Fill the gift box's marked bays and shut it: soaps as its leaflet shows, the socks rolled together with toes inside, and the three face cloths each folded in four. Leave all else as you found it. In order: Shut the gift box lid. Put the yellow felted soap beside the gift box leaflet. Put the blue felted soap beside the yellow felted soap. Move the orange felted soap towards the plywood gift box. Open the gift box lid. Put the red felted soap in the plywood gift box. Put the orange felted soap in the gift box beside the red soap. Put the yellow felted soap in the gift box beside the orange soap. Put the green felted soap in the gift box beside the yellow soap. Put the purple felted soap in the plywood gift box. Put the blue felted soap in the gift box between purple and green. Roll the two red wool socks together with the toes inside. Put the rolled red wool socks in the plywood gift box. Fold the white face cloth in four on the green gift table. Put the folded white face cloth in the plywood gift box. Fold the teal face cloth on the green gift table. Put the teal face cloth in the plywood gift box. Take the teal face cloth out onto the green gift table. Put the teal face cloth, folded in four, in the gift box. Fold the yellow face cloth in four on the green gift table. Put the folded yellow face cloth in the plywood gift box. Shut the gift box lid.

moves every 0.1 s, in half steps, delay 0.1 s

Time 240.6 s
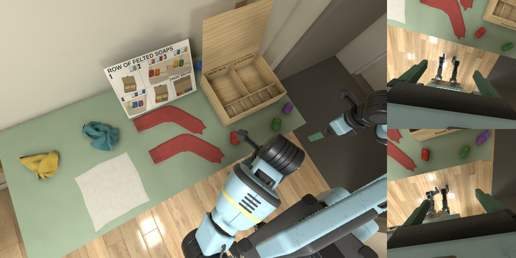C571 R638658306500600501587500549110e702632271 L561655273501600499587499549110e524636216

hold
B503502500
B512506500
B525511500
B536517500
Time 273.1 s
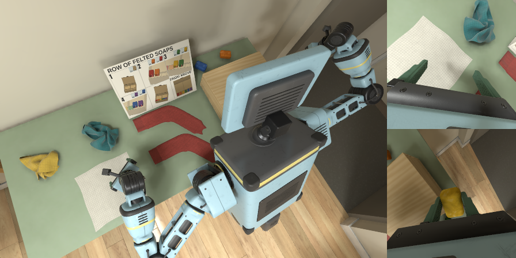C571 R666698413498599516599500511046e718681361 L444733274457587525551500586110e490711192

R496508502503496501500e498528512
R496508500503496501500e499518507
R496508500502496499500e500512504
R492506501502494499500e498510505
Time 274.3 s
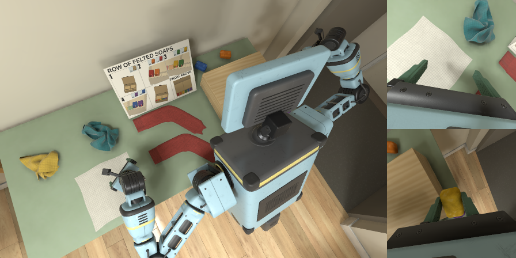C571 R660702414495598521597500524046e716692367 L443733274457587525551500586110e490711192

R486498502503492501500e497500503
R487496501503494501500e495500504
R487496501503494501500e492502508
R489498500502494499500e491504510
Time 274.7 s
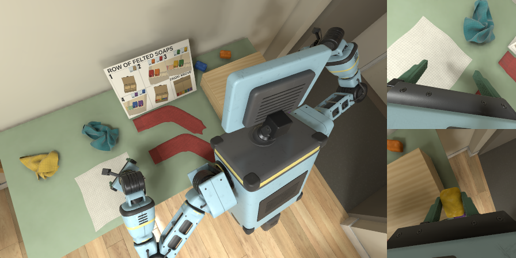C571 R658701415493597522596500529046e715692369 L443732275457586525551500586110e490711191

R489496500502494499500e498492501 Le498498501
R492496501e498490501
R492494501501496502500e496494502
R491494499501496502500e498496501 Le499500498
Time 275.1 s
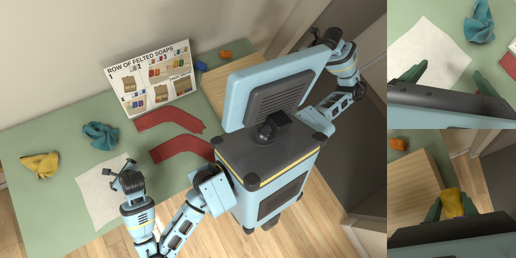C571 R655701415492597523594500533046e714692370 L443733275457587525551500586110e490710191

R494496500
R496496500500498500500
R497498499500498500500
R497498499
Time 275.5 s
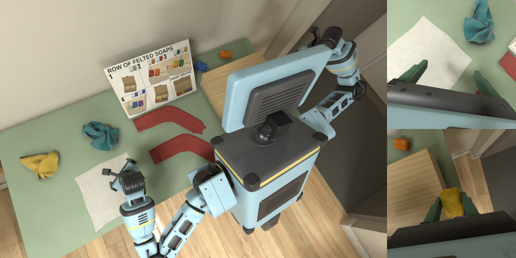C571 R654700415491597524594500535046e713691371 L443733274457587525551500586110e490710191

hold
hold
R496500500
R477506497500498500500
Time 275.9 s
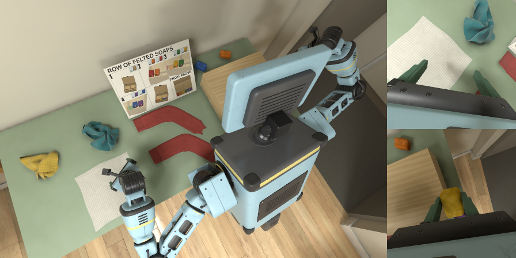C571 R653700415491597524593500536046e713691371 L443733274457587525551500586110e490710191

R452512494497498499500
R428518489497498497500
R414524486497496497500
R409524484495496498500
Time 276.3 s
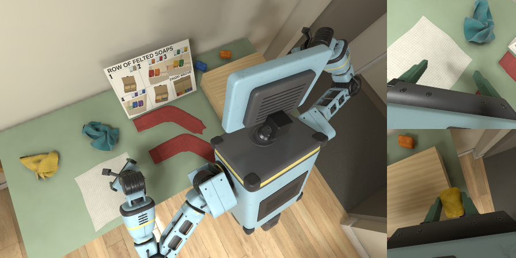C571 R644702414491597522593500537046e708692378 L444733274457587525551500586110e490710191

R408522482495496498500e436492553
R408522482495496498500e442476542 Le500498500
R407520480496498500500e438472539
R408520478496498500500e437472535 Le500496500
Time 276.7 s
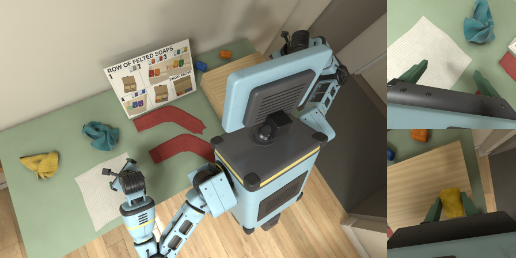C571 R623708411493598518592499540046e694691390 L443733275457587525551500586110e490710191

R410520477495496498500e431476533
R410518477495496498500e424482532
R409516475496496500500e424474525
R410516471495498498500e416476522 Le499504503
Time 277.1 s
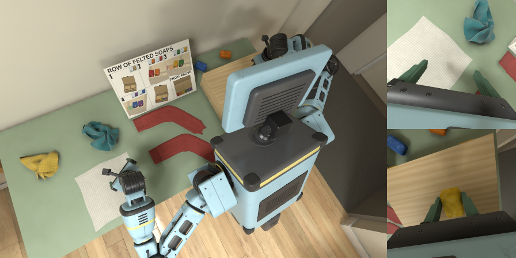C571 R602712406494599514591499542046e678685398 L444733274457587525551500586110e490710191

R411512470495498498500e411488520
R411512470495496498500e407494515
R409508469e411490509
R410508466497498499500
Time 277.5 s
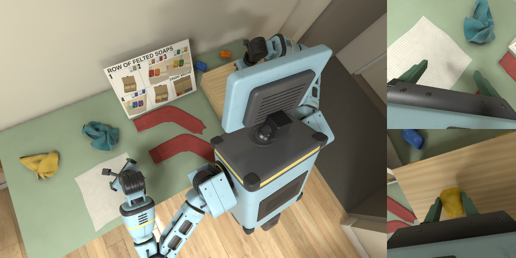C571 R582715400496599510590499544046e658682403 L443733274457587525551500586110e490710191

R410508466495498498500
R411508468495498498500
R413508467496496500500
R412508466496496500500e412496481
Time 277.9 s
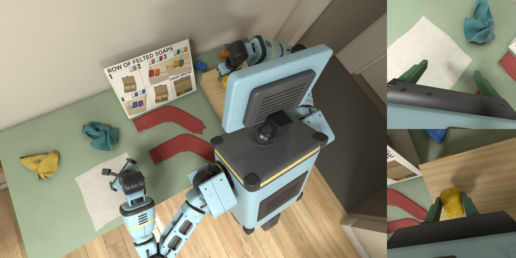C571 R564717394497600507589499545046e637681403 L443733274457587525551500586110e490710191

R411510464497498497500e411496474
R413512463497496497500e409500469
R415522464495496498500e419506467
R428542467496498500500
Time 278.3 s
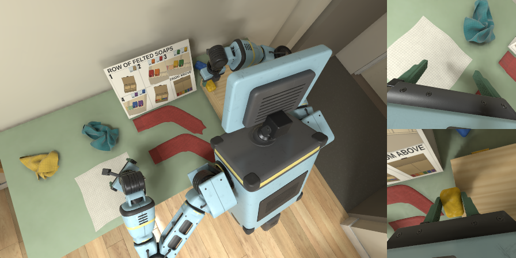C571 R542719386499600503588499548046e617681398 L443733274457587525551500586110e490710191

R443560474497498499500
R462578481
R478590490
R491594495e494548500
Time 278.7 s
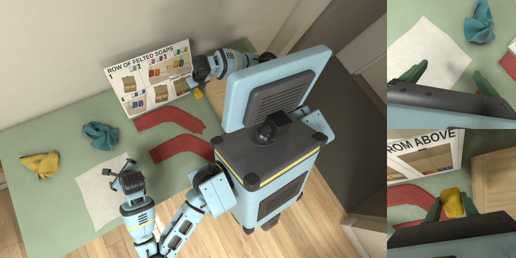C571 R529732380501600500587499549046e604687393 L443733274457587525551500586110e490710191

R499590498e503544503
R502572499e505536502
R502550499e503526501
R500526500e500512500
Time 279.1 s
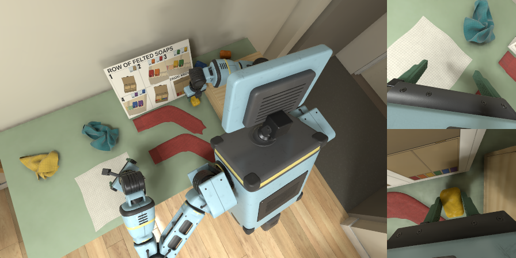C571 R528751379500600500587499549046e603697393 L443733275457587525551500586110e490710191

R500506500
hold
hold
R500502500500500500522
hold
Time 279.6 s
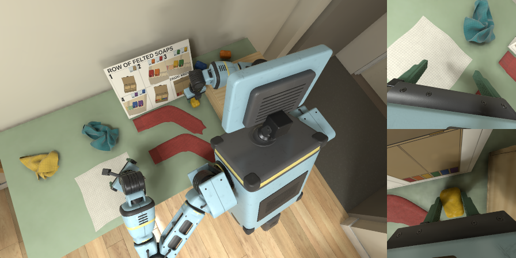C571 R528755379500600500587500549046e603698393 L444733274457587525551500586110e490710191

hold
hold
hold
hold
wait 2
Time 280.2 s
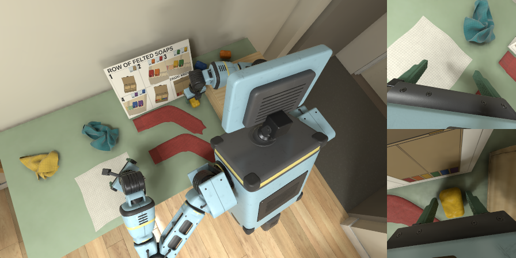C571 R528755379500600500587500549068e603699393 L443733274457587525551500586110e490710191

R500476500
R500448500
R501424502
R503414503500498500500
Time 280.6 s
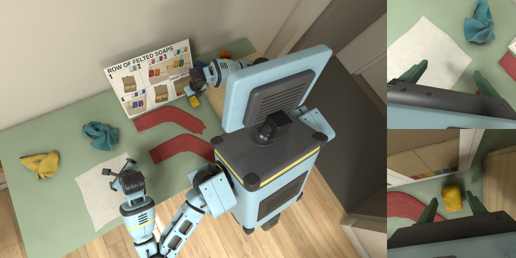C571 R528747379500600500587500549068e603696393 L443733274457587525551500586110e490710191

R514412513500492500500
R527416523500488500500e526452511
R540424538500486500500
R548440547499484498500
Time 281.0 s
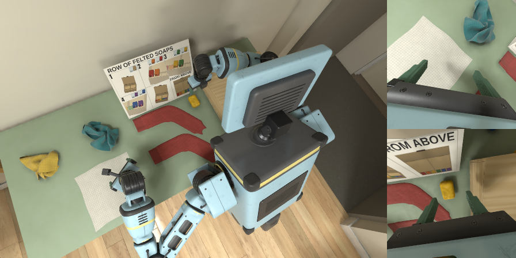C571 R532728383500600501584500555068e607686394 L443733274457587525551500586110e490710191

R552466561497478499500
R548488573498474501500
R539498583500476500500
R531500589502476499500
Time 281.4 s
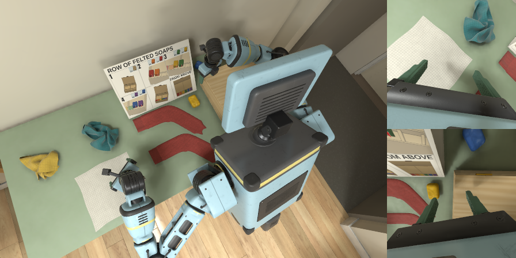C571 R543721397500600500573501568068e618683399 L444733274457587525551500586110e490710191

R521500591500476500500e516496506
R511502593500476500500e502494499
R496504593502474499500
R480512587502472499500
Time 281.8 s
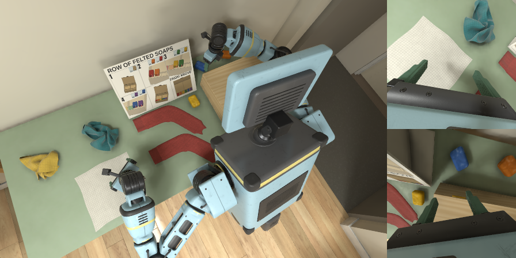C571 R547721417500600500559500580068e621683400 L444733274457586525551500586110e490710191

R469532576500474500500
R466550564502478499500
R474548546503484501500
R480536530503488501500
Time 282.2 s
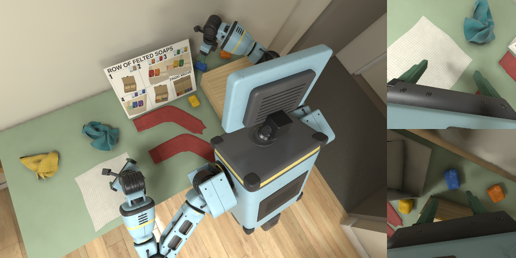C571 R542729433500600499544500590068e608686395 L443733274457587525551500586110e490710191

R489518515
hold
hold
hold
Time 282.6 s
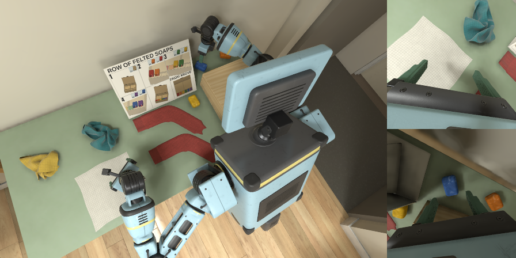C571 R540732436500600500540500591068e602688392 L443733274457587525551500586110e490710191

R500518500500500500500
R498536501
R498552501
R497560499
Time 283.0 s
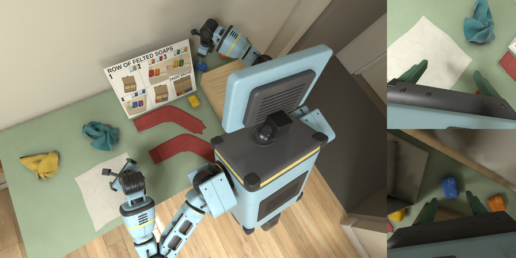C571 R540738436500600500540500591068e603690392 L444733274457587525551500586110e490710191

R499566498
R499564498500498500500
R499550498
R497534499
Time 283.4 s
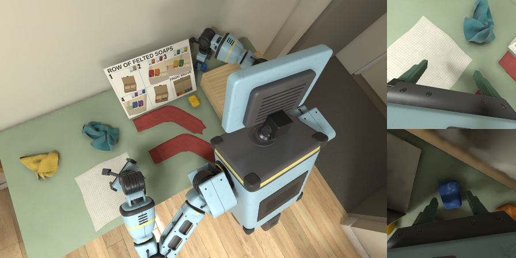C571 R540752436500600500540500592068e603698393 L444733274457587525551500586110e490710191

R497516499
R500504500
hold
hold
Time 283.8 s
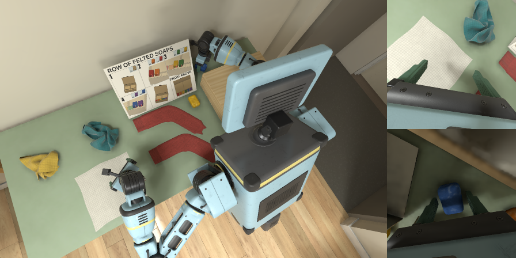C571 R539755436500600500540500592068e603700392 L443733274457587525551500586110e490710191

R500500500500500500496
Re503492501
R500500500500500500496
hold
